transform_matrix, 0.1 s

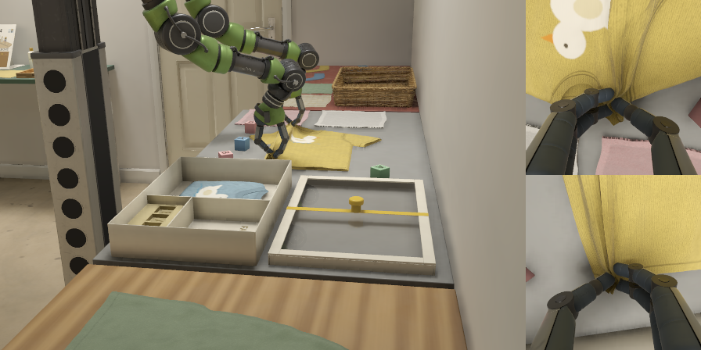R 455 27 44, 8 -1 -100, 99 -7 8, 0, tips 0 -6 142, 12 8 145, -12 8 145. L 485 398 46, 8 -1 -100, -99 8 -8, 0, tips 0 6 142, 12 -7 144, -12 -7 144. Base. Camera 634 -1688 560, -12 94 -32, 99 11 -3
right matrix: 0.074 0.994 0.081 0.455 0.997 -0.074 -0.007 0.027 -0.001 0.082 -0.997 0.044; gripper: 0.000; thumb: 0.000 -0.006 0.142; index: 0.012 0.008 0.145; middle: -0.012 0.008 0.145
left matrix: -0.079 -0.993 0.082 0.485 -0.997 0.079 -0.008 0.398 0.001 -0.082 -0.997 0.046; gripper: 0.000; thumb: 0.000 0.006 0.142; index: 0.012 -0.007 0.144; middle: -0.012 -0.007 0.144
base: 0.000 0.000 0.000

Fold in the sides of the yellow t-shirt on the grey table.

right matrix: 0.075 0.980 0.184 0.458 0.997 -0.074 -0.013 0.027 0.001 0.185 -0.983 0.066; thumb: 0.000 0.009 0.134; index: 0.012 -0.007 0.138; middle: -0.012 -0.007 0.137
left matrix: -0.079 -0.980 0.185 0.488 -0.997 0.078 -0.014 0.398 -0.001 -0.185 -0.983 0.066; thumb: 0.000 -0.009 0.134; index: 0.012 0.006 0.138; middle: -0.012 0.006 0.138
